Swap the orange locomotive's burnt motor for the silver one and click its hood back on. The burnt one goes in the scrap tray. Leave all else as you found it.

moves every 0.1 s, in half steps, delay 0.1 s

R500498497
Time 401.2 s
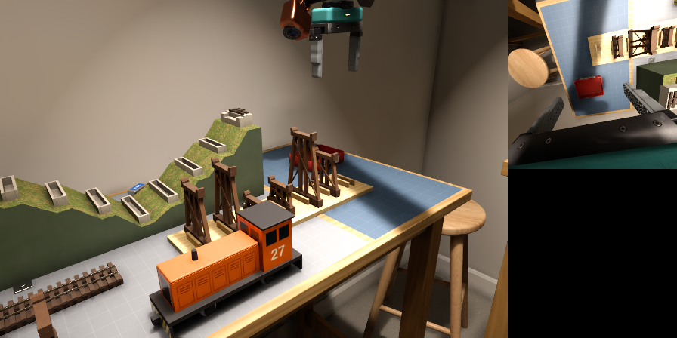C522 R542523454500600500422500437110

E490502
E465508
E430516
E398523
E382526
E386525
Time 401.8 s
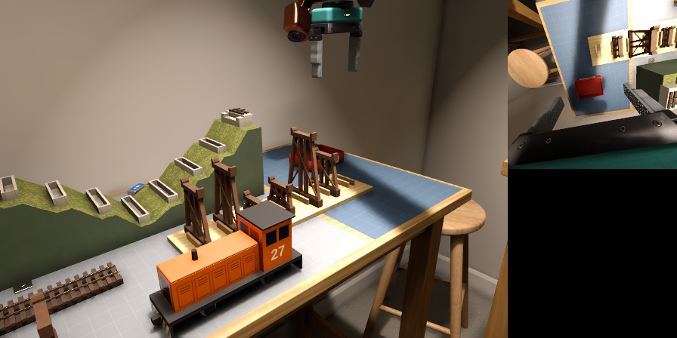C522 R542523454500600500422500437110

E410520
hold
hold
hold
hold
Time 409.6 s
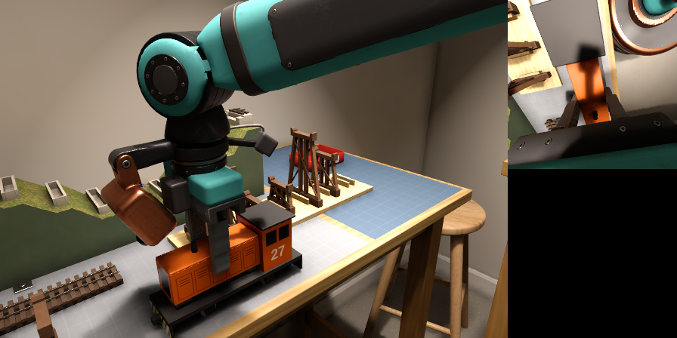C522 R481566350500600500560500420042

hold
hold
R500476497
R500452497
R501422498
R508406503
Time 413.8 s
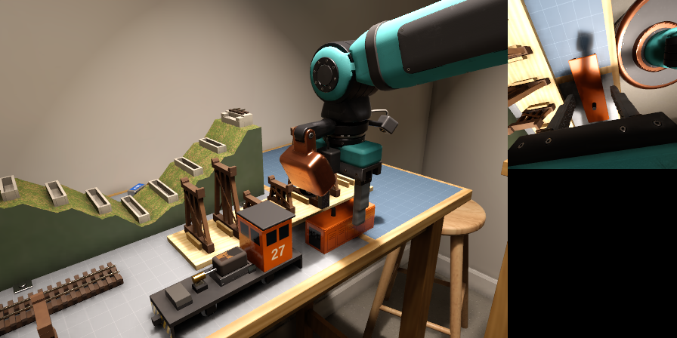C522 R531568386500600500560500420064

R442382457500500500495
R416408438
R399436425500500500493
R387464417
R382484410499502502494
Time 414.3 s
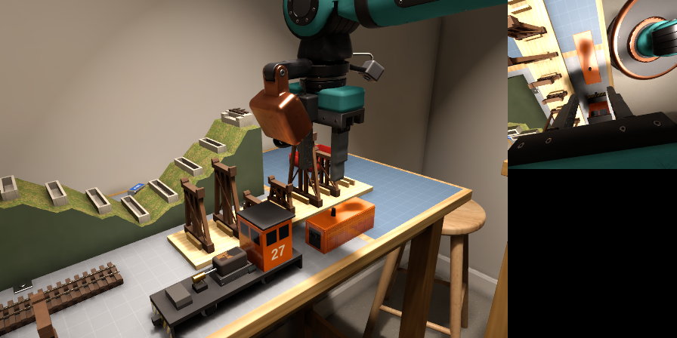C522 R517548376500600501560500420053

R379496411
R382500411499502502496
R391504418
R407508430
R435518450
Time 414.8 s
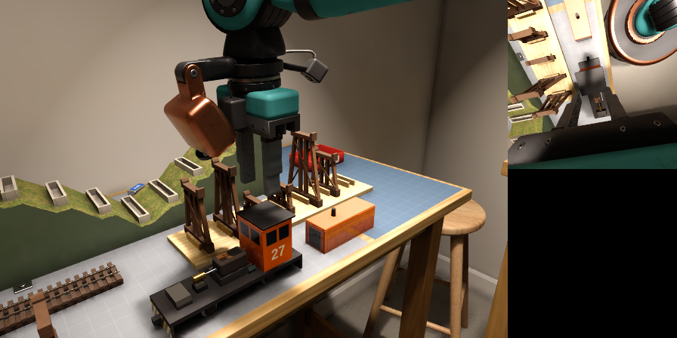C522 R494547359501600501559500419043

R461528469
R483528483
R493520493
R500510497
hold
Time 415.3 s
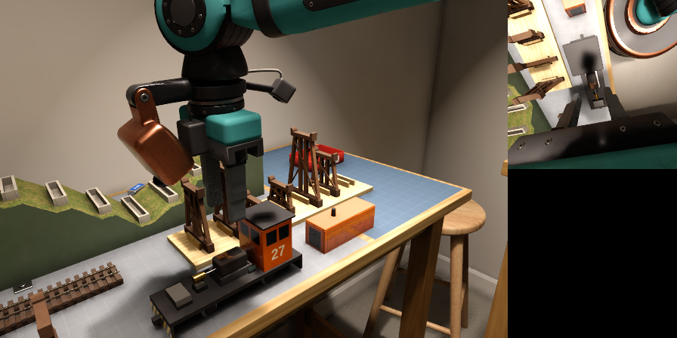C522 R487552354500600500559500419043

hold
hold
R501516498
R501538498500498500500
R501566498
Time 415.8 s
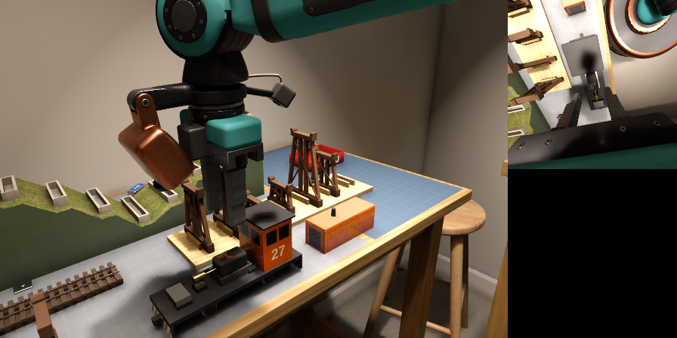C522 R487554354500600500559500419043

R503580500
R503578500500498500500
R503564500
R503544500
R503528500
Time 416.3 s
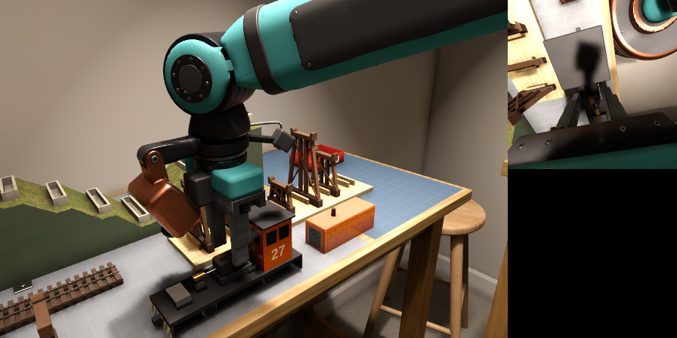C522 R487569354500600500560500420043

hold
hold
hold
R501498498500500500491
hold
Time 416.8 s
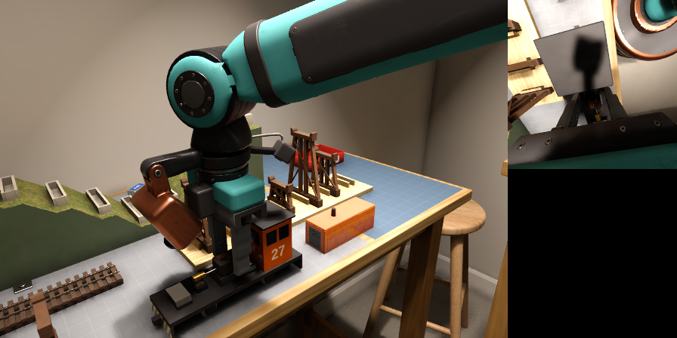C522 R487571354500600500560500420034

R501498498500500500491
hold
R500498500500500500491
hold
hold
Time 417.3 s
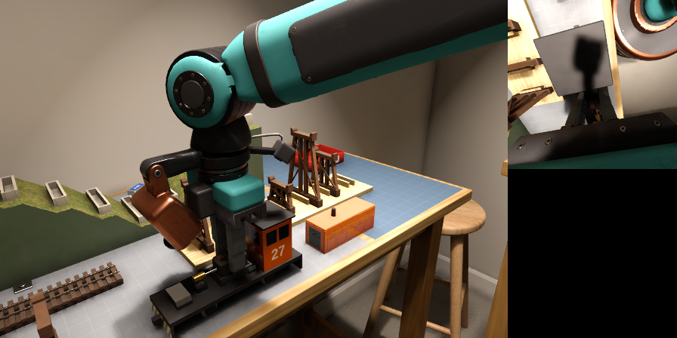C522 R487571354501600500560500420023

hold
R501488498502500501491
R501474498
R501446498
R501418498
R503390500
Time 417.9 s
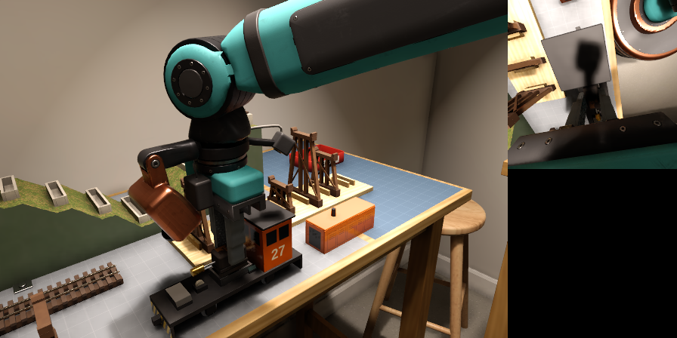C522 R487564354500600501560500420023

R503372500
R503364502
R507366510
R518388536
R529414564
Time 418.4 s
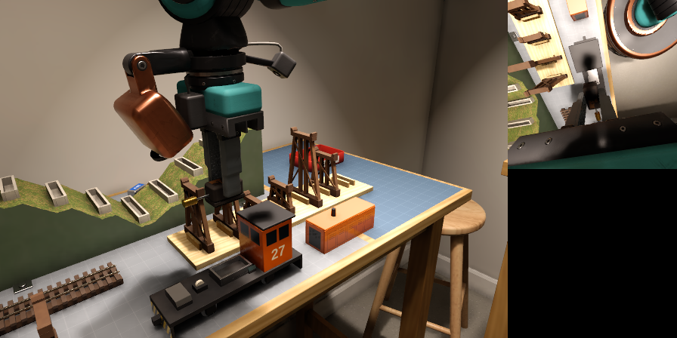C522 R488539356500600501560501420023

R542450597
R551474616
R555492626500498500500
R557498630
R559500632501498498500
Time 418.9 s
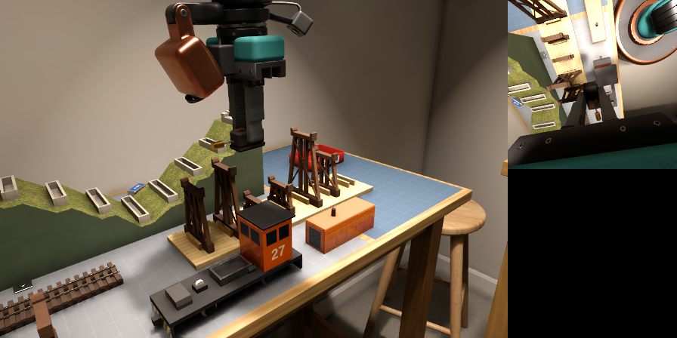C522 R497533378499600499561500420023

R560498633
R559498633
R559500633
R559500633501498498500
R559500633
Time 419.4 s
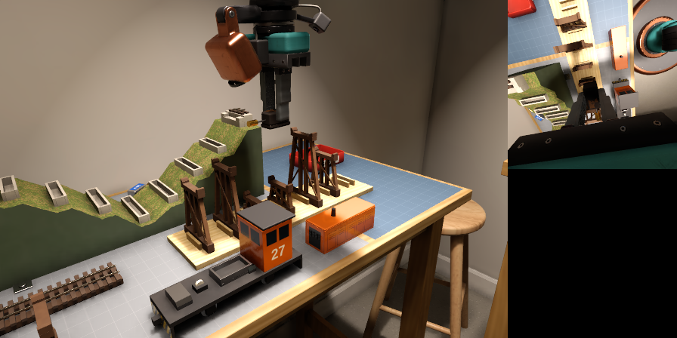C522 R509532404500600499561500421023

R559500633
R558500634
R558500634
R559500632503498500500
R559498632
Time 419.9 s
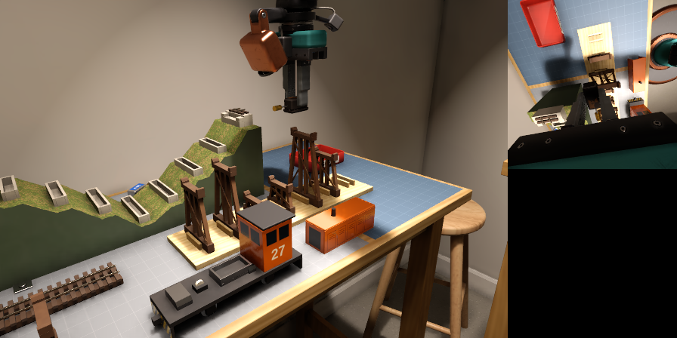C522 R520532431500600499562500421023

R557500631
R557510631
R555524628
R551548619
R548568610501498498500
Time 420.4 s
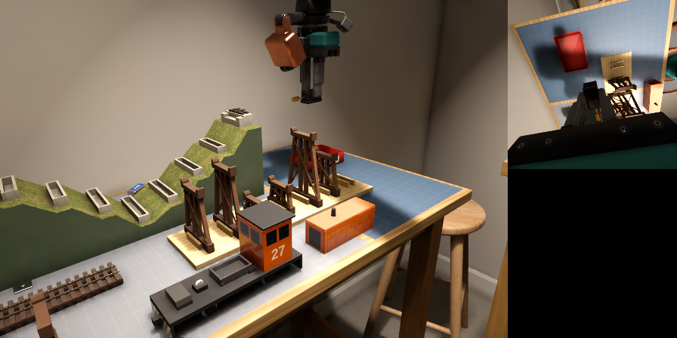C522 R531535458500600500562500422023

R543586600
R540596591
R531598573
R524594553
R515576530
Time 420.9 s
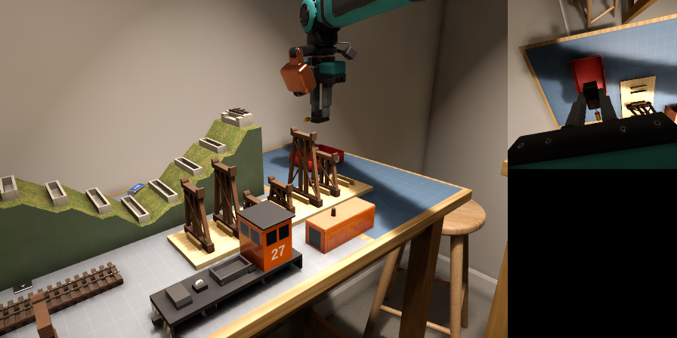C522 R539554476500600500563500422023

R507556513
R502534504
R498518499
R500508497
hold
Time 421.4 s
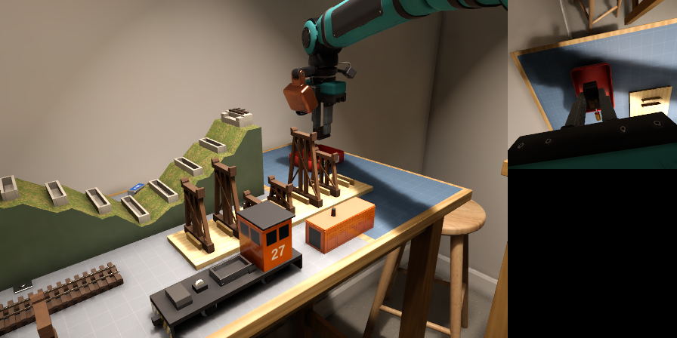C522 R540563477500600500563500422023

hold
R500496497
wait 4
R498496496
hold
hold
R500512497
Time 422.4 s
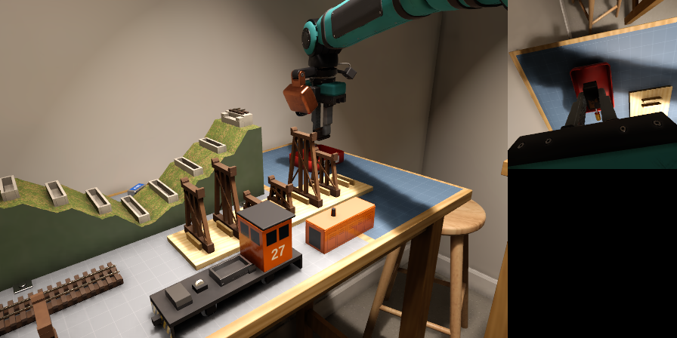C522 R539563477500600500563500422023

R501532498
R501556498
R503566500
R501562498
R501548498
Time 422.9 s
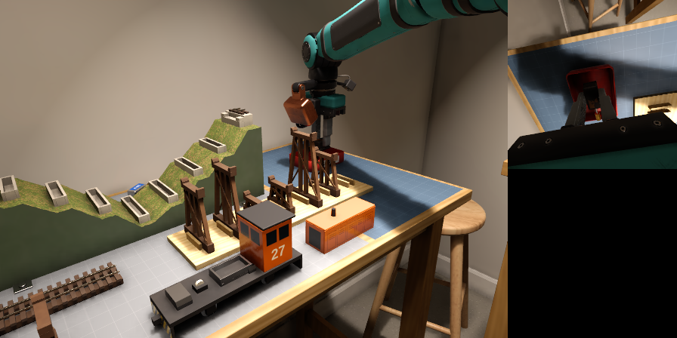C522 R540573478501600500563500422023

R500532497
R500518497
hold
hold
hold
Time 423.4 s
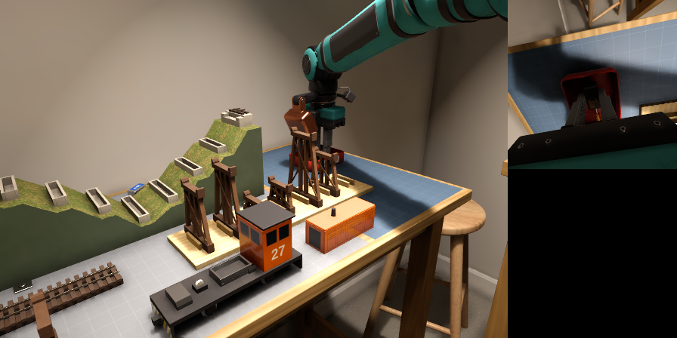C522 R540578477500600500563500422023

hold
R498498499500500500513
hold
hold
hold
hold
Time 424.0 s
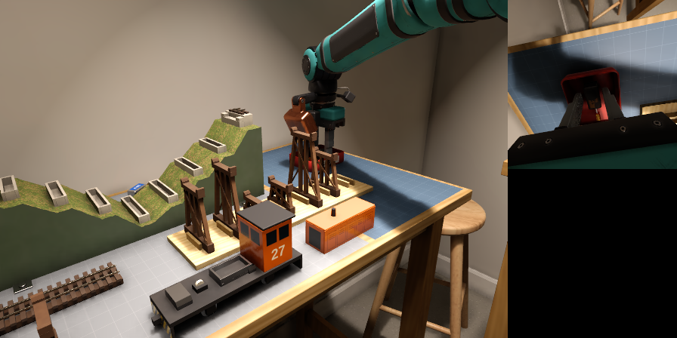C522 R540578478500600500563500422036

hold
R500474497
R498448496
R491408492
R479382488500498500500
R459370480502496501500
R439372474500494500500
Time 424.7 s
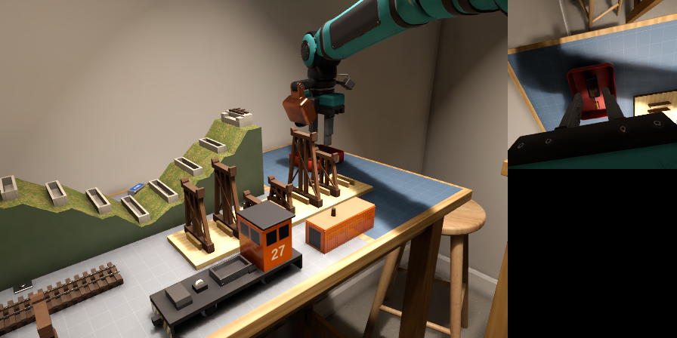C522 R538564477500600500563500423036

R421380467500492500500
R409388463500490500500
R403392459500490500500
R399396457500490500500
R393408454500488500500
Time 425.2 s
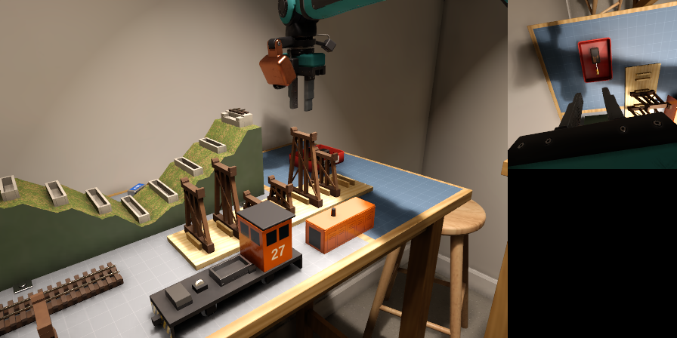C522 R521541470500600500568500426036

R385422450500486500500
R376446447500480500500
R368468445500478500500
R364486444499476501500
R362494443499476501500
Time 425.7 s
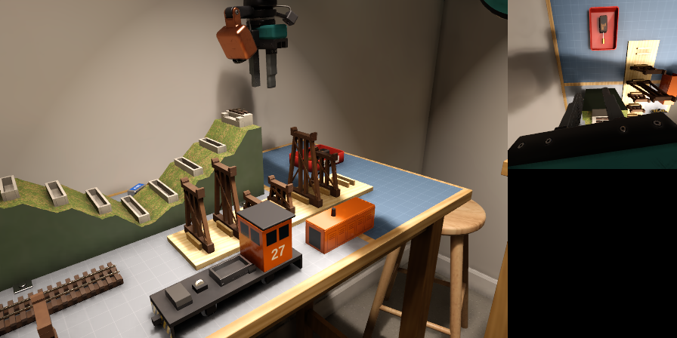C522 R497529461501600501576500435036

R362496443500474503500
R362498442501474502500
R363500443501474502500
R363508442498476501500
R368522445498478501500
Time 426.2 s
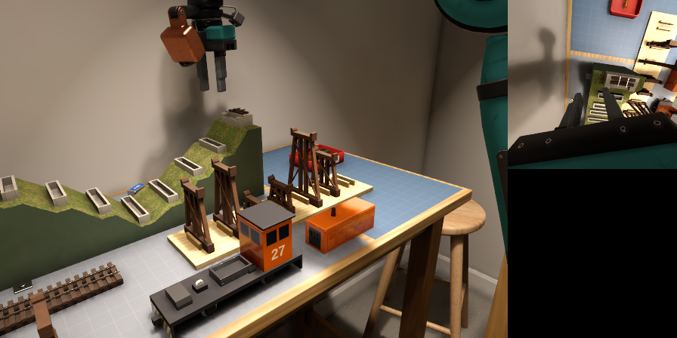C522 R469528450501600501586500449036

R374542447498480501500
R382564451501484502500
R393582455501486502500
R399596458499488503500
R406600461498490501500
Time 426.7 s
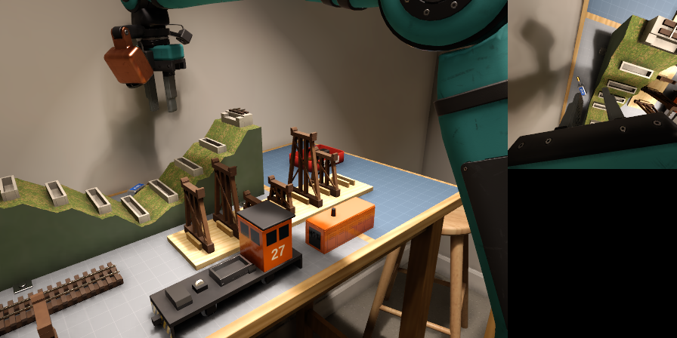C522 R445539440500600501592500461036

R421602468498492501500
R440598475500494500500
R466580483
R484560491
R497536497
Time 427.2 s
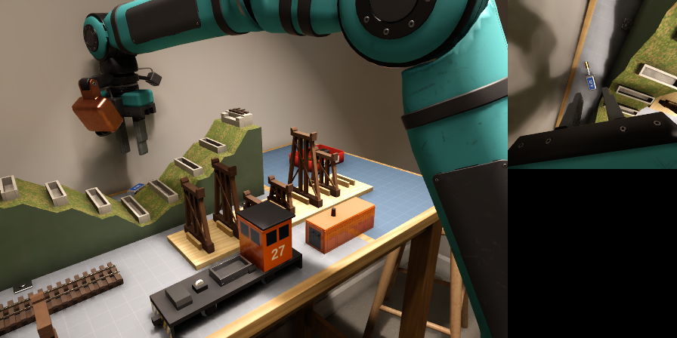C522 R431559434501600500594499465036

R500520500
R502508499
R502502499
hold
hold
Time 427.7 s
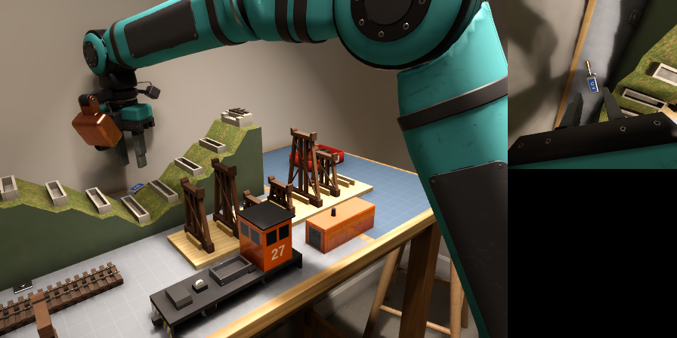C522 R430563434500600500594500465036

hold
hold
R504498500
R505498502
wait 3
R502512499
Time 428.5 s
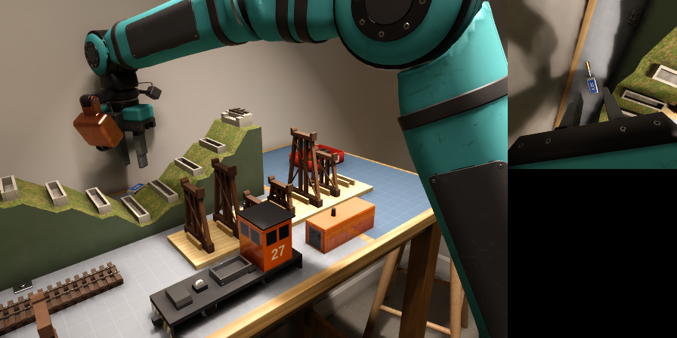C522 R431564435500600500594500465036

R502530499
R502554499
R502568499
R502566499
R502554499
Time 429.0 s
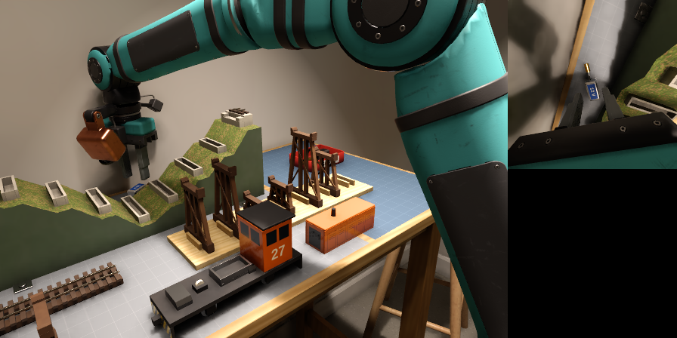C522 R431574434501600500594500465036

R502536499
R502520499
R502510499
hold
hold
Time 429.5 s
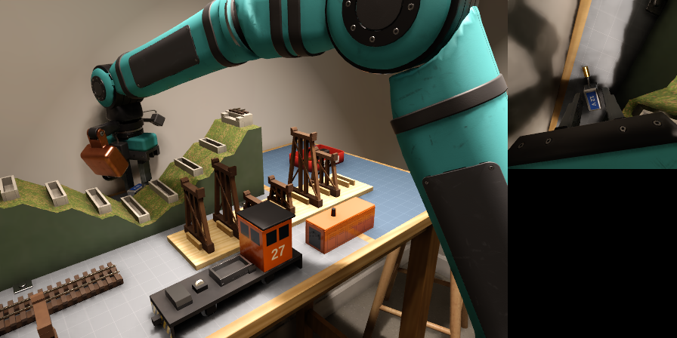C522 R431579434500600500594500465036

R502496499499500503464
hold
hold
R502496499500500500500
hold
hold
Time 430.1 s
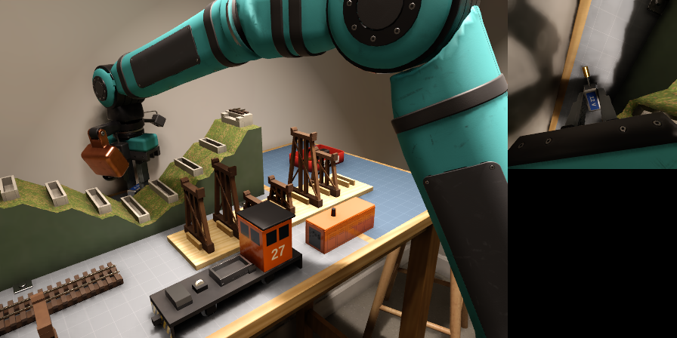C522 R430579434500600500594500465023

R502476499
R504450499
R504412499
R502384499
R503366501
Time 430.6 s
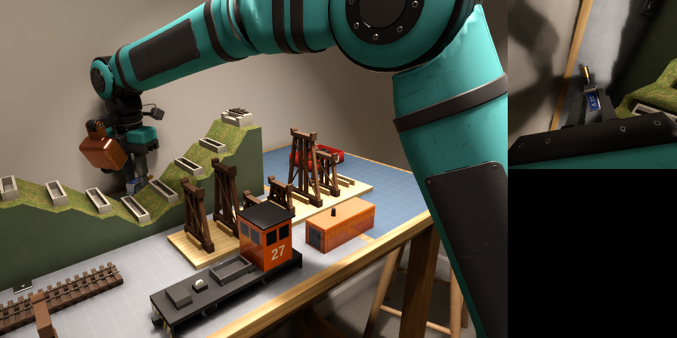C522 R431571434500600500594500465023

R504358499500502500500
R513366484500520500500
R526382467500542500500
R541418445500570500500
R551454430500588500500
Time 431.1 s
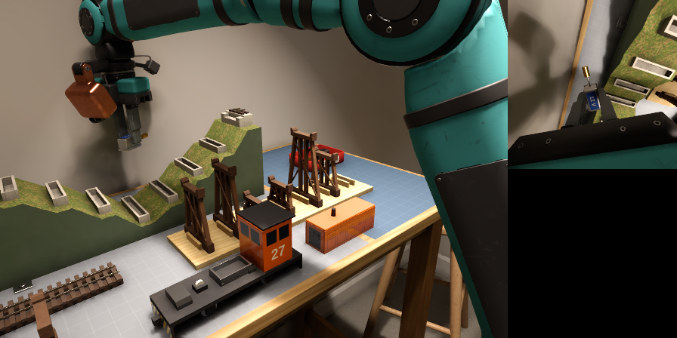C522 R432545432500600500588500453023

R556482422500602500500
R558494418500606500500
R559496418499610501500
R561498416499610502500
R561498416499610502500
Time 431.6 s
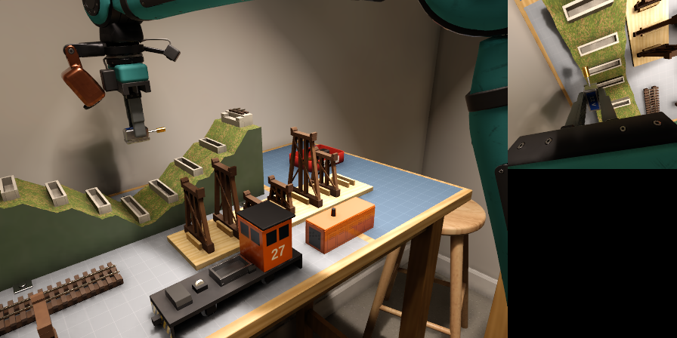C522 R443542416500600500537500407023

R561498416500610500500
R560496418500610500500
R559496417498610500500
R559496415498610500500
R559496415498610501500
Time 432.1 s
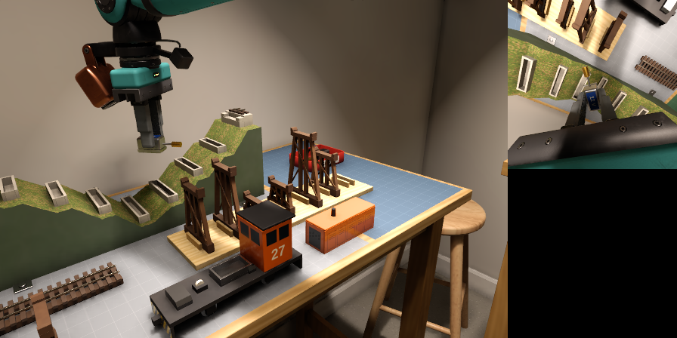C522 R455542399500600500462500408023

R558496416500610500500
R559498418500610500500
R558498417500608500500
R561498418500610500500
R560496416500610500500
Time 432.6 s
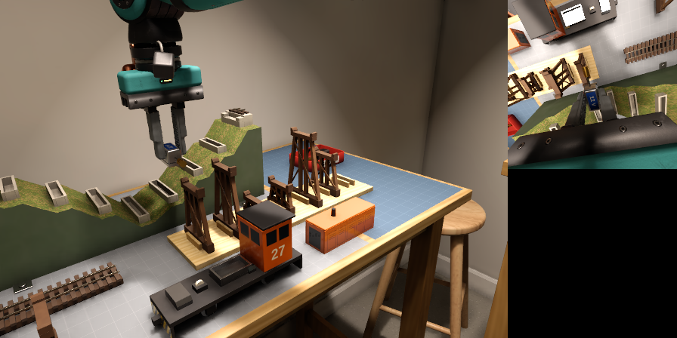C522 R466542383500600500408500460023

R561496415498610499500
R560496415498610500500
R560498415498610500500
R558498418500608500500
R556502421500604500500
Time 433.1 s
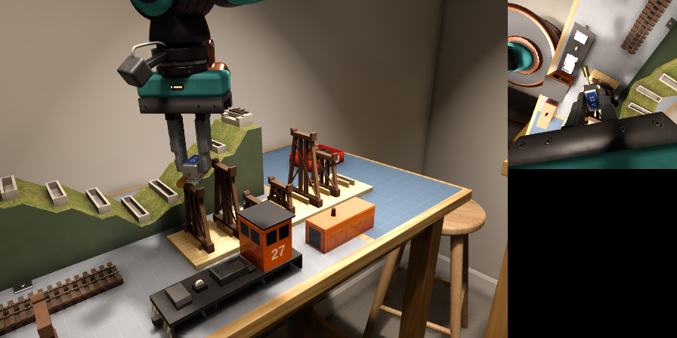C522 R478542366500600500406500535023

R549522431500590500500
R540542445498574501500
R525550465497548500500
R515544481
R506530492
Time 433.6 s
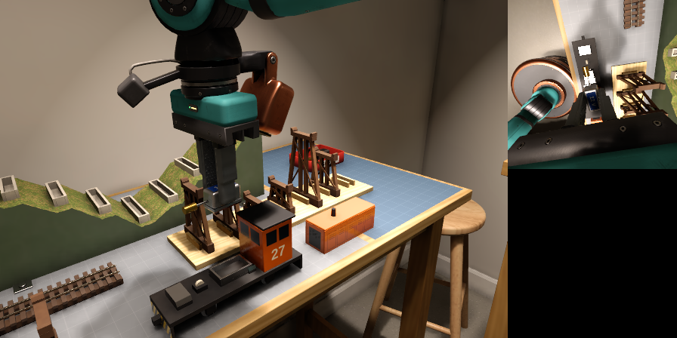C522 R486548354500600500438500579023

R502520497500502500500
hold
hold
hold
hold
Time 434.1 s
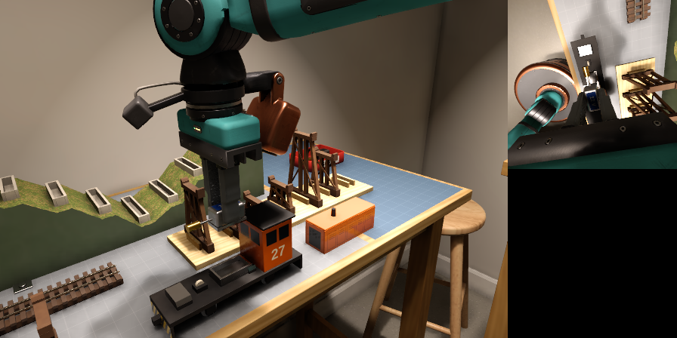C522 R487552354500600500440500580023

hold
hold
R501498498
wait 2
R501520498
R500542497
R500568497
R500576497
R501564498
R503546500
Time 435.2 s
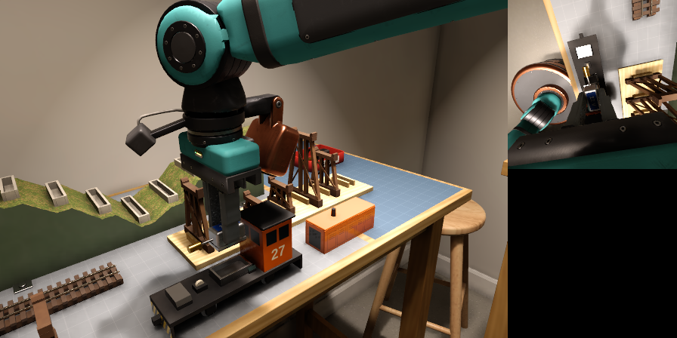C522 R486563353500600500440500580023

R503526500
R503514500
R501506498
hold
hold
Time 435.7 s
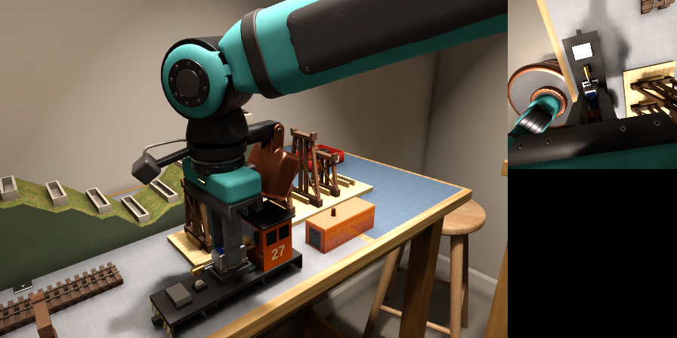C522 R486568353500600500440500580023

hold
R503502500
R503506500
R503510500
R503514500
R501514498
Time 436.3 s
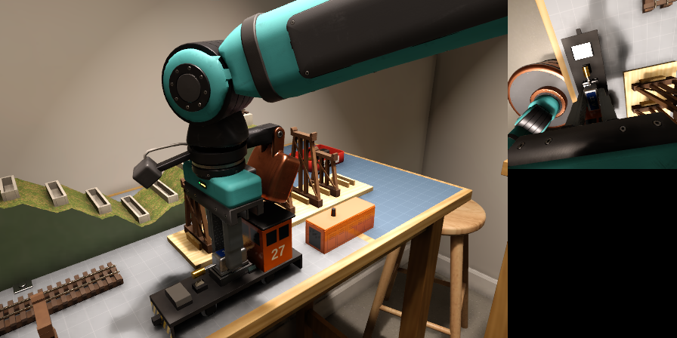C522 R486569353500600500440500580023

R501514498
hold
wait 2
R501504498
R501500498500500500517
hold
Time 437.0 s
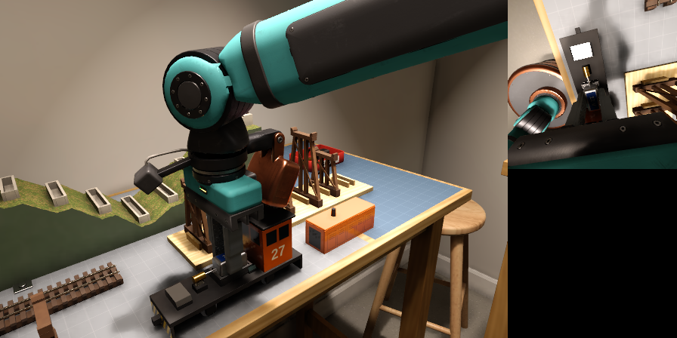C522 R486571353500600500440500580023

hold
hold
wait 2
R503474500
R503448500
R503416500
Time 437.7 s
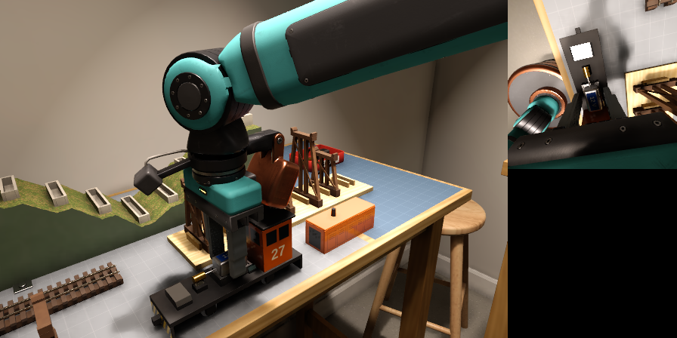C522 R486570353500600500440500580040

R504400501
R516402509
R532418521500502500505
R556446539
R579470554500502500507
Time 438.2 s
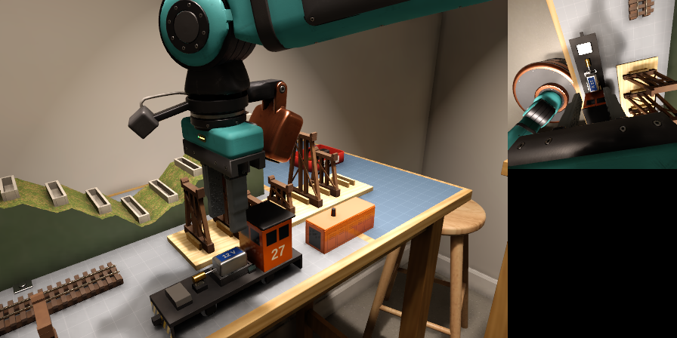C522 R489552355500600500440500580045

R599488568
R612496577500500500505
R619498585
R622498587503500500505
R622500585
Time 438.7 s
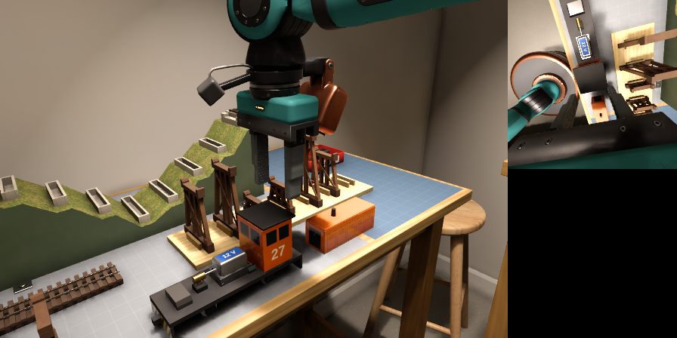C522 R509550370499600499441500580060

R617504581504502498503
R601522569
R582540558
R553550536501500498500
R530548520
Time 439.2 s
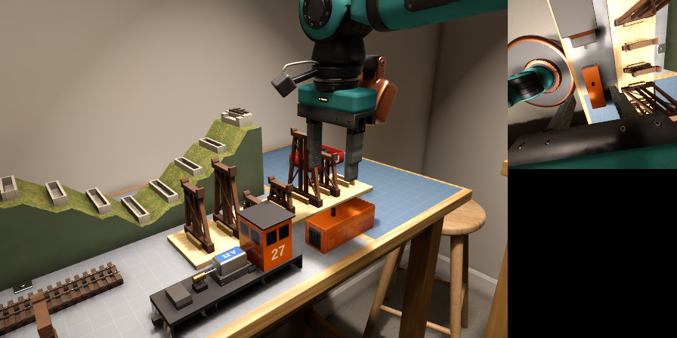C522 R529553384499600500441500581063

R513536507
R504524501
hold
hold
hold
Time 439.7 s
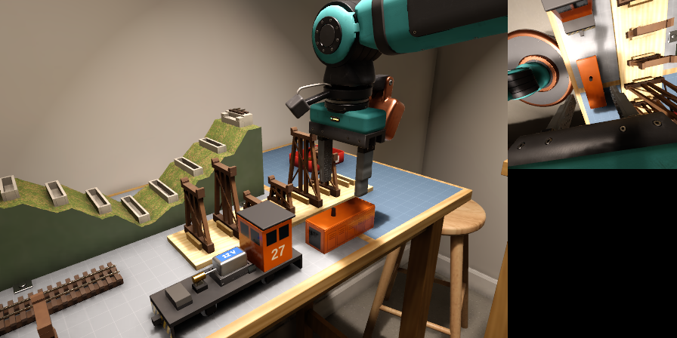C522 R532560386500600500441500581063

hold
R503516500
R502536501
R503562502
R503576502500498500500
R503572500
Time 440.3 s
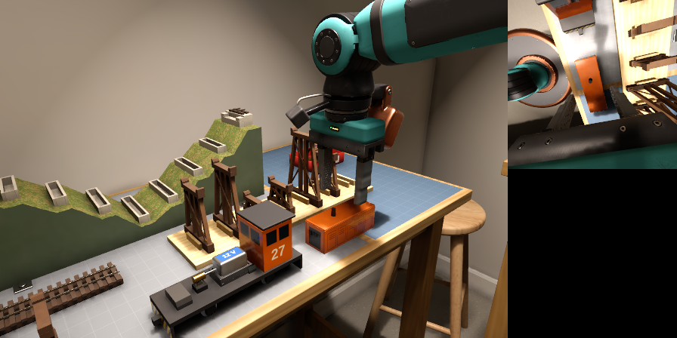C522 R532566387500600500441500581063

R503560500
R501540498
R501526498
R501512498
hold
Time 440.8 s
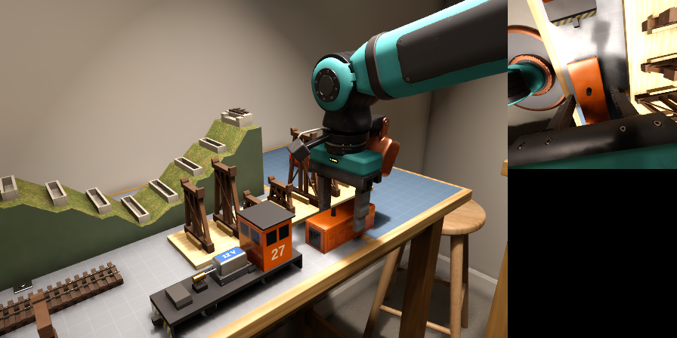C522 R532577387500600500440500580063

hold
R501498498500500500492
hold
R501498498500500500492
R500498500500500500492
